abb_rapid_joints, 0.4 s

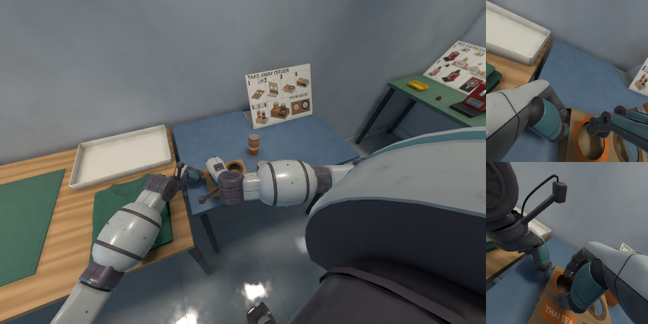R joints 27 52 -51 126 -14 -77 82, 562 -239 68, 34 -9 -94, 89 -27 35, 39, tips 24 30 153, 30 89 155, 6 89 154. L joints 46 16 -61 88 42 -45 75, 624 -220 13, -25 -75 -61, -95 6 32, 0, tips 23 -41 155, 27 -54 152, 9 -55 79. Torso joints 545. Base. Head -38 50. Camera 117 -44 720, 51 -40 -76, -62 -79 0
T_ROB_R: MoveAbsJ [27.2,52.2,-51.2,126.3,-13.7,-77.3,82.5], vmax, fine, tool0;
T_ROB_R: g_MoveTo 38.9;
T_ROB_R: Set_thumb [23.6,29.8,152.6];
T_ROB_R: Set_index [29.8,88.9,154.5];
T_ROB_R: Set_middle [5.8,89.2,154.3];
T_ROB_L: MoveAbsJ [46.3,16.4,-60.6,87.8,41.5,-45.5,75.2], vmax, fine, tool0;
T_ROB_L: g_MoveTo 0.0;
T_ROB_L: Set_thumb [23.1,-41.0,155.0];
T_ROB_L: Set_index [27.1,-54.1,151.6];
T_ROB_L: Set_middle [8.6,-55.4,79.1];
Set_torso [544.9];
Set_base [0.0,0.0,0.0];
Set_head [-38.3,50.0];

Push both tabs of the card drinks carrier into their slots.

T_ROB_R: MoveAbsJ [33.4,54.8,-48.5,124.1,13.3,-75.3,73.7], vmax, fine, tool0;
T_ROB_R: g_MoveTo 71.0;
T_ROB_R: Set_thumb [25.8,-0.4,153.3];
T_ROB_R: Set_index [29.8,89.0,154.5];
T_ROB_R: Set_middle [5.8,89.3,154.2];
T_ROB_L: MoveAbsJ [46.7,14.9,-61.7,87.9,35.2,-49.8,78.2], vmax, fine, tool0;
T_ROB_L: Set_thumb [22.9,-64.4,147.9];
T_ROB_L: Set_index [27.9,-50.7,149.8];
T_ROB_L: Set_middle [8.6,-54.4,83.1];
Set_torso [542.8];
Set_base [-0.1,0.0,0.0];
